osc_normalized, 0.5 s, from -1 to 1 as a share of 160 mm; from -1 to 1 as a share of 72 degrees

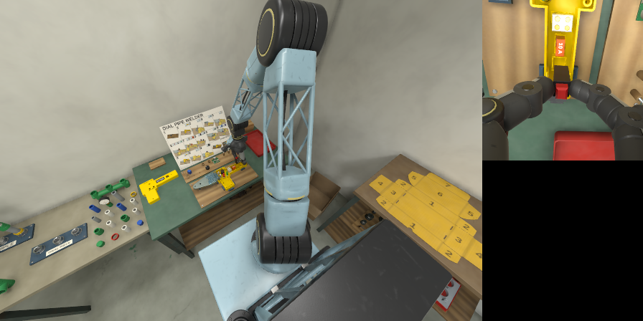R 582 -146 107, 4 1 -100, 100 6 4, 13, tips 0 -21 175, 30 95 176, 0 16 177, -30 94 177. Base. Camera 5 164 876, 55 -32 -77, -51 -86 0

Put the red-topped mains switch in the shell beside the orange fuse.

[-0.011, -0.019, -0.157, 0.000, 0.003, -0.003, 1.00, 0.000, 0.000, 0.000, 0.000, 0.000, 0.000, 0.000, 0.000, 0.000, 0.000, 0.000, 0.000, 0.000, 0.000, 0.000]
